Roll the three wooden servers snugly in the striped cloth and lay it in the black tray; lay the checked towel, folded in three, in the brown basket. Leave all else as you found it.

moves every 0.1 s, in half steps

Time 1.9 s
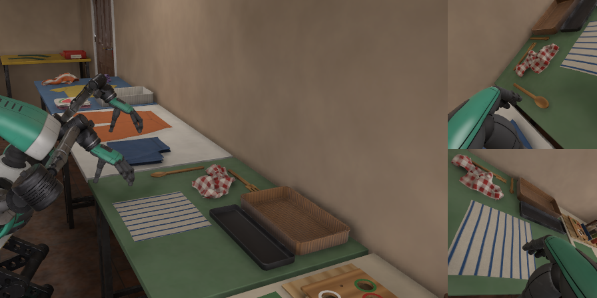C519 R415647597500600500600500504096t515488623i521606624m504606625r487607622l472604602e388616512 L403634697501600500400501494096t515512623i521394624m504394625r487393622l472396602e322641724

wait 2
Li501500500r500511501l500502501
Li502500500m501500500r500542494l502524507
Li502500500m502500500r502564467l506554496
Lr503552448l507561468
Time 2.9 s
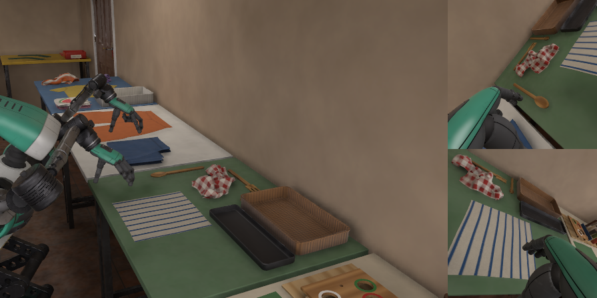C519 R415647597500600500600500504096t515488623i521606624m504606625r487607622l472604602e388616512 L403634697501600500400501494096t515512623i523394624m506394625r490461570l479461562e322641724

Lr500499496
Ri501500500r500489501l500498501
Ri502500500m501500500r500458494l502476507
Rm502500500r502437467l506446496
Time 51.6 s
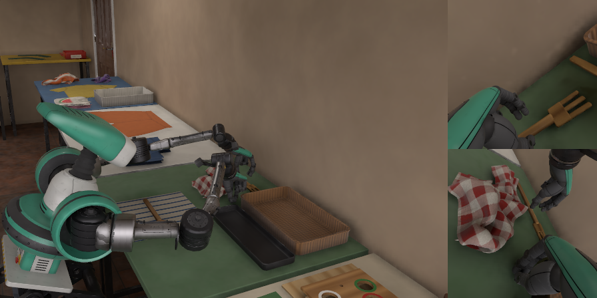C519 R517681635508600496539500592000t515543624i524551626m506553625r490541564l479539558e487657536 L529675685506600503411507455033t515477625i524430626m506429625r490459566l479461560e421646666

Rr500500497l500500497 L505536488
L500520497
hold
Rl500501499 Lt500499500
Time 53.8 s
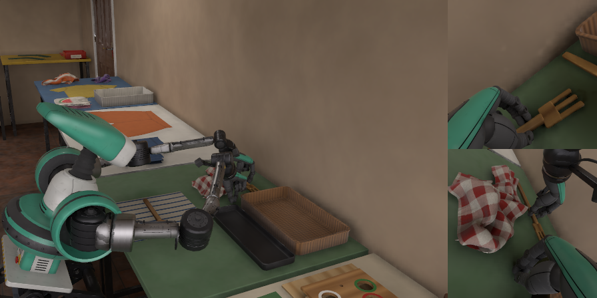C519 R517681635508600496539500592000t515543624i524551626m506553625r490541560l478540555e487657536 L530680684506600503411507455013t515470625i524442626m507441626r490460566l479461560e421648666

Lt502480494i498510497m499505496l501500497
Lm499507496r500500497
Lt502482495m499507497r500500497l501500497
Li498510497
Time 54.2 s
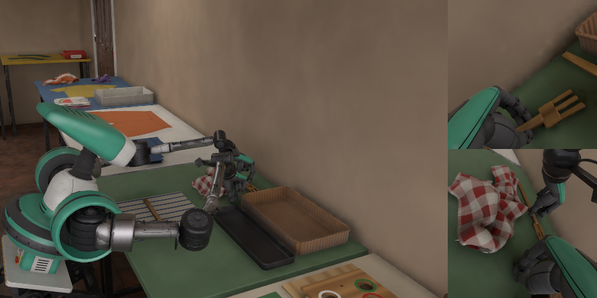C519 R517681635508600496539500592000t515543624i524551626m506553625r490541560l478540555e487657536 L530680684506600503411507455012t514468625i524442626m506441625r491460562l480461556e421648666

Lr500500497l500500497
hold
R500494500t501503498i499498499m500499499 L500496500r499500497l500500498
R501476502500498500500t500497500i500504500m500505500r500500502l501500501 L500476500
R503460503500494500500t500487500i501510501m500512500r500498503l500500502 L493450498r500499498l500499498
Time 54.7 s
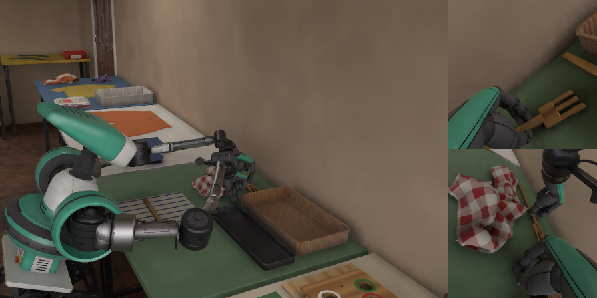C519 R517679635508600497538500592000t515542624i524552625m506554625r490541561l478540555e487656537 L530679684506600503411507455012t514468625i524442626m506441625r490460559l479461553e422648665

R505458503501482502500t500482501i500515500m500516501r500498504 L476428486
R507468505501472504500t500485500i500513500l500500502 L456422474
R509476505501468504500i500509499r500500502 L437436464r499499499l500499499
R511482504499468506500i500505500l500500502 L420452457500498500500e439488555
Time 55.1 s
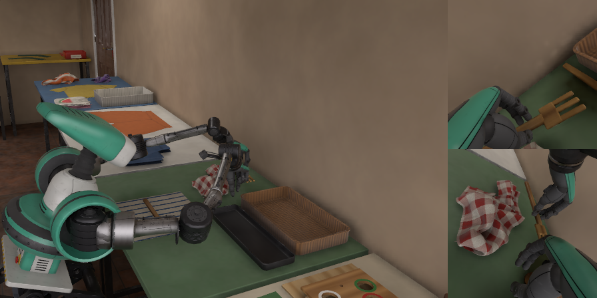C519 R518672636506600498522500597028t515526624i524567625m506569626r490539565l478540557e486653540 L522664679507600504411507455012t514468625i524442626m506441625r490459557l479460552e415644672

R511484504499468506500r500501501 L411470452e435494553
R511484504501468504500 L407478447r500499499l500499500e437498546
R511484504501468504500l501499501 L406484445e439502540
R511488504501468504500m500501500 L407486447e444500533
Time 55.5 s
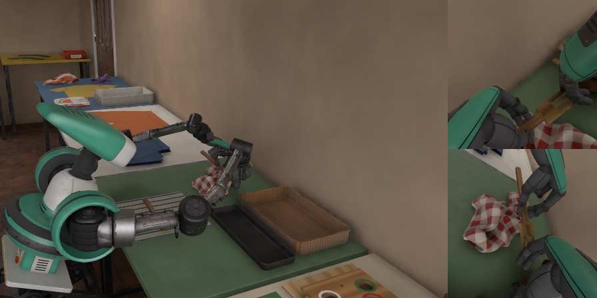C519 R521669637503600499499501600029t515525624i524569625m506569626r490540566l478540559e484650546 L503659669507600504412508454012t517469625i524441627m506442624r490458556l478459551e402643682

R508488504501472504500 L412488450t499482494i498512495m500504498r500499499
R505492503500480503500 L422492455
R504494502500490503500 L440494464
R503498500500496500500 L460498476t504482495i497509497m500508497
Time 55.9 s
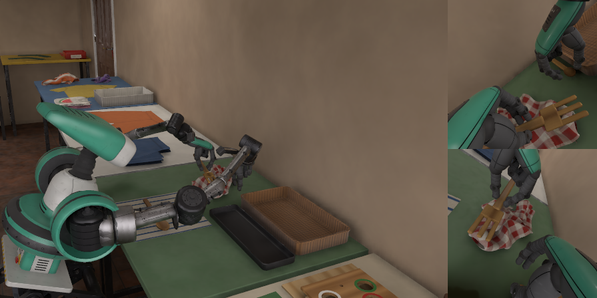C519 R522667638500600500484500599030t515525624i524569626m506569625r490540566l479539559e481646553 L487658660507600504411508454012t513468625i525443626m506440625r490457556l478459551e393643686

L480500488
hold
hold
hold
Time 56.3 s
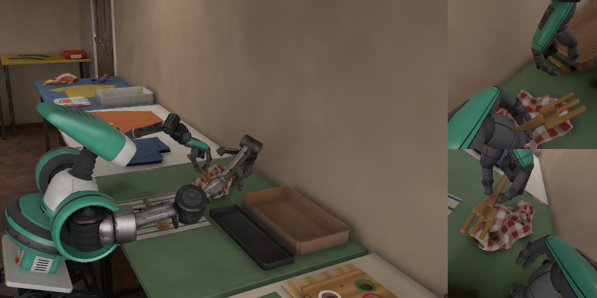C519 R522667638500600500483500599030t515525624i524569626m506569625r490540566l479539559e481646553 L485658658507600504411507454012t514468625i524442626m507441625r490457556l478459551e392644687

R500498497
R502498493500502500500 B500500502
R504498489 B500500504
R505500488500502500500 L500500500500498500500 B500500506
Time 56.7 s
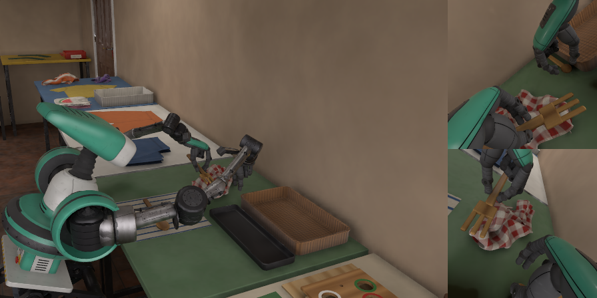C519 R522667638500600500484500599030t515525624i524569626m506569625r490540566l479539559e482646552 L484658659506600504412507454012t514468625i524442626m507441625r490457556l478459551e391643687

R507500484500504500500 B500500507
R509500480 B500500509
R511498475500504500500 L499498498 B500500511
R513498471500504500500 B500500512
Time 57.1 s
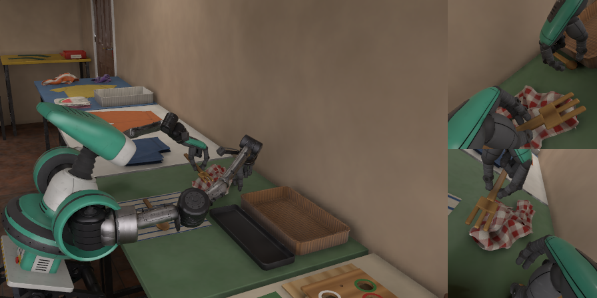C519 R522667638500600500484500599030t515525624i524569626m506569625r490540566l479539559e484648552 L482658662506600504413507451012t514468625i524442626m507441625r490457556l478459551e388643688

R515498467500506500500 B500500514
R518498465500506500500 B500500515
R518498462500506500500 B501500517
R520500458500508500500 B501500518
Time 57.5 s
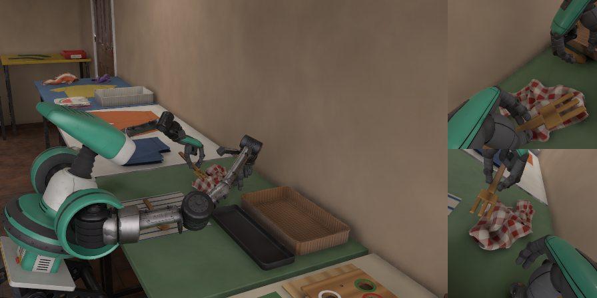C519 R522667637500600500484500599030t515525624i524569626m506569625r490540566l479539559e487650550 L477658667506600504415507447012t514468625i524442626m507441625r490457556l478459551e383643689

R523500455500508500500e514506457 B500500520
R523500453500508500500 B500500520
R522496451500510500500 B500500521
R523498450500510500500 B500500522
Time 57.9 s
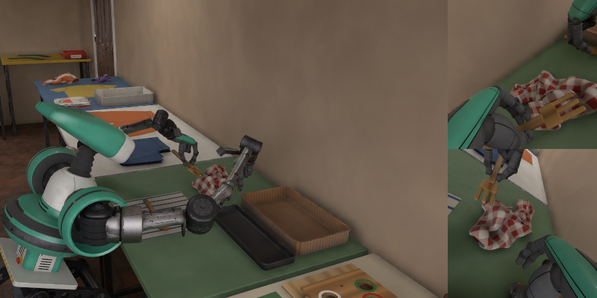C519 R522667637501600500484500599030t515525624i524569626m506569625r490540566l479539559e490652549 L470658674506600504419507442012t514468625i524442626m507441625r490457556l478459551e375643690

R526500447498508501500 Lt504483495 B500500524
R525500446498508501500 B501500524
R525498443500510500500 B501500525
R527500442500510500500 B500500525
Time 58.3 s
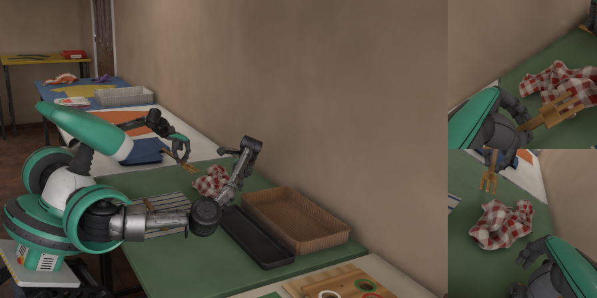C519 R522667638500600500484500599030t515525624i524569626m506569625r490540566l479539559e493654549 L462658681506600505423507437012t515468625i524442626m507441625r490457556l478459551e366643690

R527500442500510500500 B500500525
R525498443500510500500e508502450 B500499525
R527498442500510500500e508502450 B500499525
R528500443498510501500e506502451 B500500526
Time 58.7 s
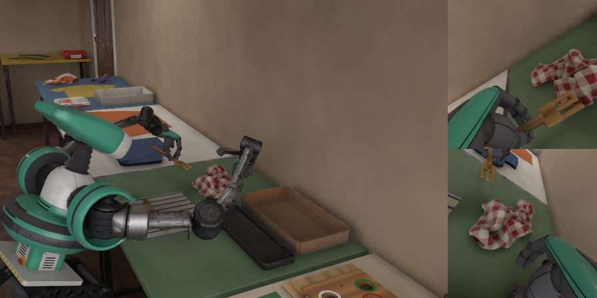C519 R522667637501600500484500599030t515525624i524569626m506569625r490540566l479539559e496655547 L454658687505600505427507432012t515468625i524442626m507441625r490457556l478459551e356643690

R528500443498510501500 B501500525
R525498446500510500500 B501500525
R527498444500510500500 B501500524
R527500444500510500500 L499498498 B500500524
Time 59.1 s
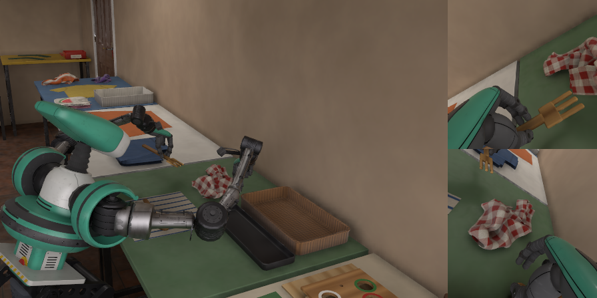C519 R523667637500600500484500599030t515525624i524569626m506569625r490540566l479539559e498657547 L443658695505600505433507426012t515468625i524442626m507441625r490457556l478459551e346644690

R524498447500510500500 B500500523
R523500450500508500500 B500500523
R525498451500508500500 B500500522
R522500454498508501500 B500500520
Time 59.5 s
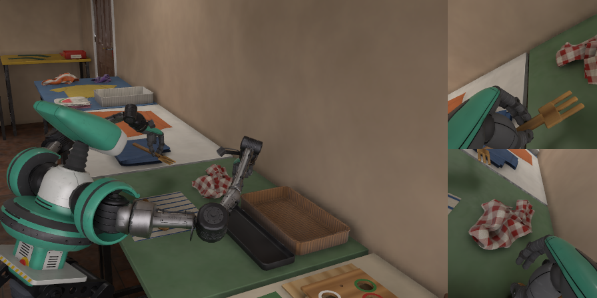C519 R522667638501600500484500599030t515525624i524569626m506569625r490540566l479539559e499657547 L433658700504600506438507422012t515468625i524442626m507441625r490457556l478459551e337644688

R520500455498508501500 B500500519
R520498458500506500500 B501500518
R519498464500506500500 B500500517
R516500466500506500500 B500500515
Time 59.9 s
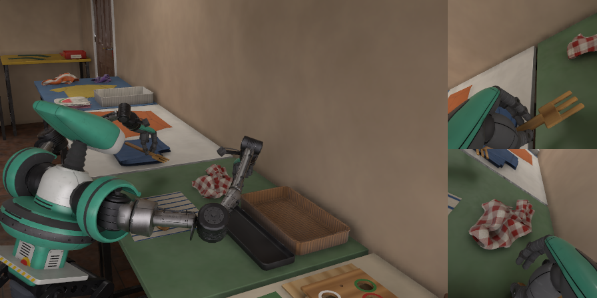C519 R523667637500600500484500599030t515525624i524569626m506569625r490540566l479539559e499657547 L426658703504600506442507419012t515468625i524442626m507441625r490457556l478459551e330644687

R513500469500506500500 Lt502482494i499510497 B500500514
R513498471500506500500 B501500512
R512500477e498492476 B500500510
R510500481500502500500 B500500509
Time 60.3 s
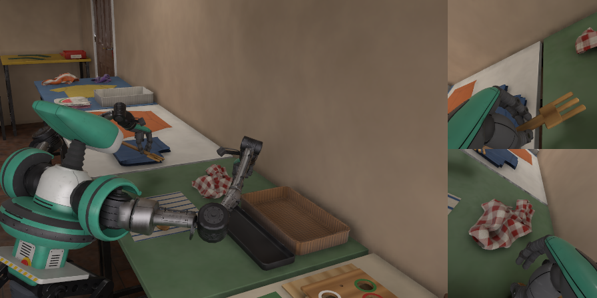C519 R522667638500600500484500599030t515525624i524569626m506569625r490540566l479539559e499657547 L421658706504600506445507417012t515468625i525442626m507441625r490457556l478459551e326644686

R507498484500502500500 B500500507
R505498488500502500500 B500500505
R504500492 B500500503
R502500496500502500500
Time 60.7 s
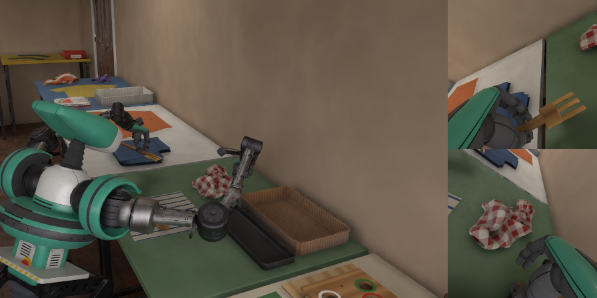C519 R522667637500600500484500599030t515525624i524569626m506569625r490540566l479539559e499656546 L418658707504600506446507416012t515468625i525442626m507441625r490457556l478459551e324644685

hold
hold
R510504512502492499500
R523508525502482496500
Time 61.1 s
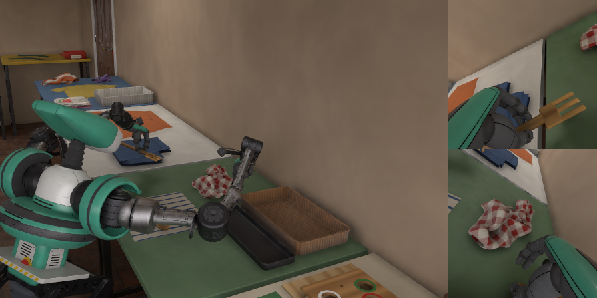C519 R523667638501600501482500598030t515525624i524569626m506569625r490540566l479539559e499656548 L418658706504600506447507416012t515468625i525442626m507441625r490457556l478459551e324644685

R532512536501474494500
R537512539501472494500
R540512542502472493500
R539512541502472493500
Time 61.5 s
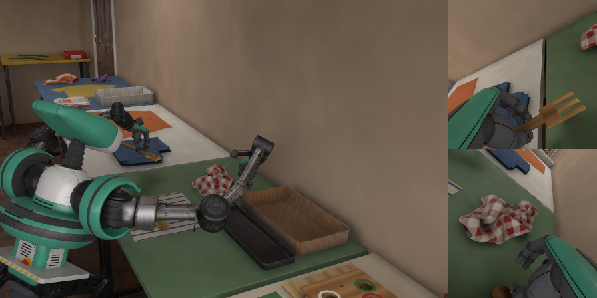C519 R531670646504600502464500593030t515525624i524569626m506569625r490540566l479539559e499656562 L418658707504600506447507416012t515468625i525442626m507441625r490457556l478459551e324644685

R531512534502476496500
R523508525502482496500
R513504513
hold
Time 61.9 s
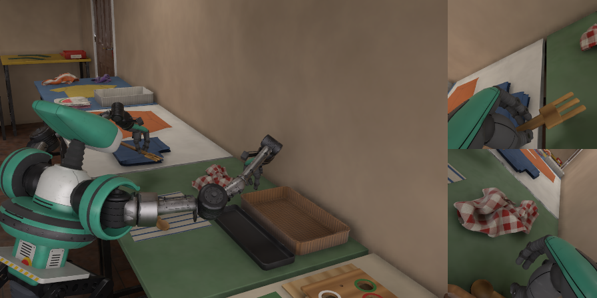C519 R536672652506600503452500588030t515525624i524569626m506569625r490540566l479539559e497653573 L418658707504600506446507416012t515468625i525442626m507441625r490457556l478459551e324644685

hold
R500498500500500500500
R500498500
hold
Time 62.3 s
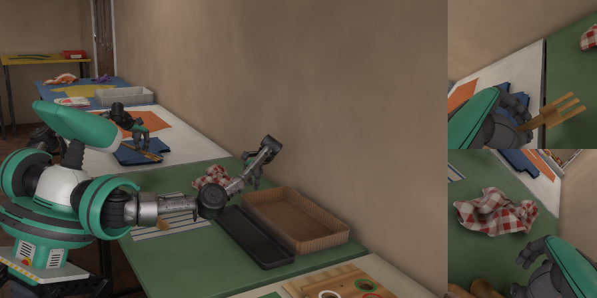C519 R536672652506600503452500588030t515525624i524569626m506569625r490540566l479539559e497653573 L418658707504600506446507416012t515468625i525442626m507441625r490457556l478459551e324644685

R500500497
R508512491
R514522486
R518522480
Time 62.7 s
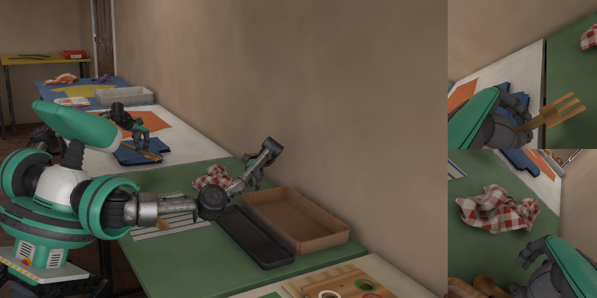C519 R538674650506600503452500588030t515525624i524569626m506569625r490540566l479539559e497654572 L418658707504600506446507416012t515468625i525442626m507441625r490457556l478459551e324644685

R516514479
R513506479
R511500478
R512498477t500499500 Lt504482494
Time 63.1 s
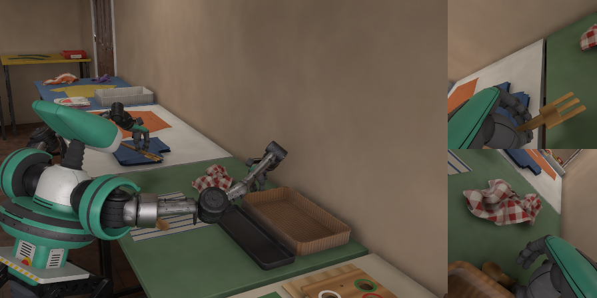C519 R541676646506600503452500588029t515525624i524569626m506569625r490540566l479539559e498655570 L418658707504600506447507416012t515468625i525442626m507441625r490457556l478459551e324644685

R512500477
R511500478
R509500480
R507500486t500498501
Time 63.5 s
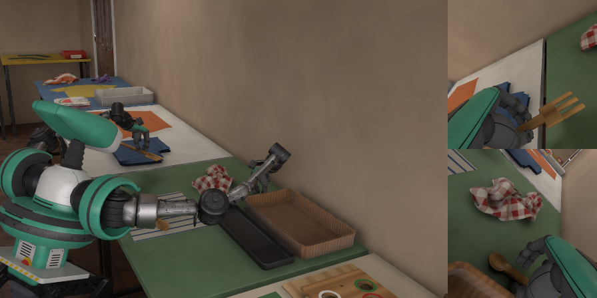C519 R543676642506600503452500588029t515525624i524569626m506569625r490540566l479539559e498655567 L418658707504600506447507416012t516468625i525441627m507441625r490457556l478459551e324644685

hold
hold
hold
R494500508t500501500
R490502516
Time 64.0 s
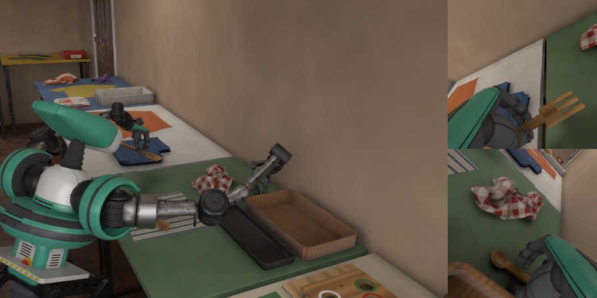C519 R543677641506600503452500588031t515523625i524569626m506569625r490540566l479539559e498655567 L418658707504600506446507416012t516468625i525441627m507441625r490457556l478459551e324644685

R491510515t500501499
R497516505
R500512500 Lt502483495i497511496
hold
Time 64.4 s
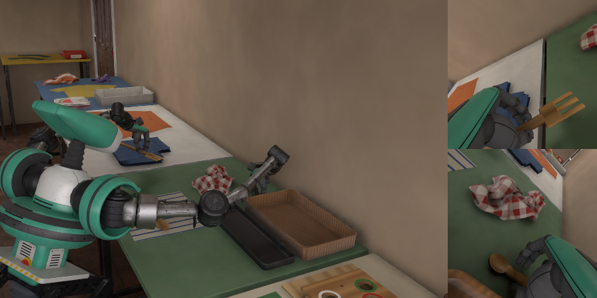C519 R542679644506600503452500588030t515524624i524569626m506569625r490540566l479539559e498656568 L418658707504600506446507416012t516468625i525441627m507441625r490457556l478459551e324644685

hold
hold
R499500498
R499502498
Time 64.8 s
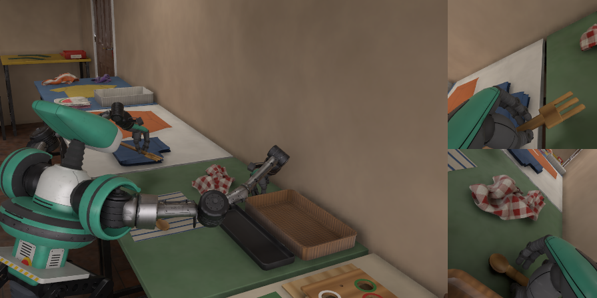C519 R542679643506600503452500588030t515524624i524569626m506569625r490540566l479539559e498656568 L418658707504600506446507416012t515468625i525442626m507441625r490457556l478459551e324644685

R500502500
R500504500
hold
R500502500
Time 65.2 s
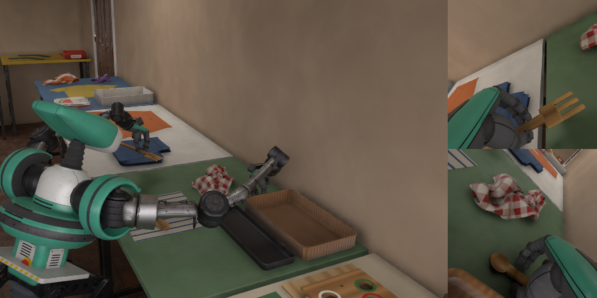C519 R542680644506600503452500588030t515524624i524569626m506569625r490540566l479539559e498657568 L418658707504600506446507416012t515468625i525442626m507441625r490457556l478459551e324644685

R500502500
hold
hold
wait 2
R499500498
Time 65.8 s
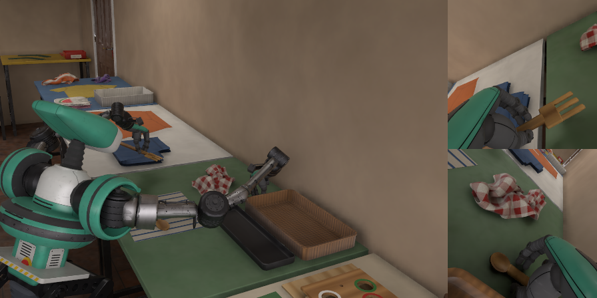C519 R542681644506600503452500588030t515524624i524569626m506569625r490540566l479539559e498657568 L418658707504600506446507416012t515468625i525442626m507441625r490457556l478459551e324644685

R500502500
R500502500
R500502500
hold
R502504499
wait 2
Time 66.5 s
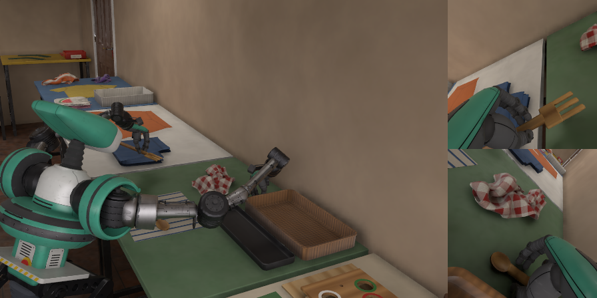C519 R542681644506600503452500588030t515524624i524569625m506569625r490540566l479539559e498657568 L418658707504600506447507416012t515468625i525442626m507441625r490457556l478459551e324644685

Rt500504500i500495500m500495500
hold
Ri500494500m500495500
R500504497t500503501i500493500m500495500
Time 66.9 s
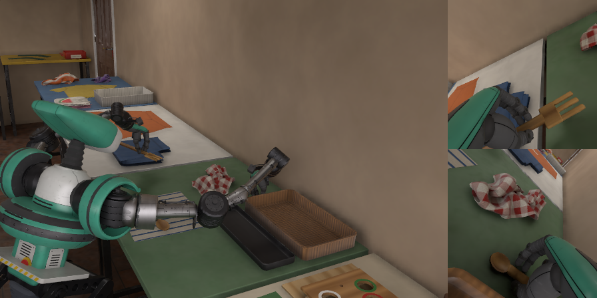C519 R542681644506600504452500588022t515528624i524566626m506564625r490540566l479539559e498657568 L418658707504600506447507416012t515468625i525442626m507441625r490457556l478459551e324644685

Rt500503501i500493500m500495500
Rt500504500i500493499m500495500
R502504499t500506499i500492499m500494499
Rt500502499i499493499m500499499
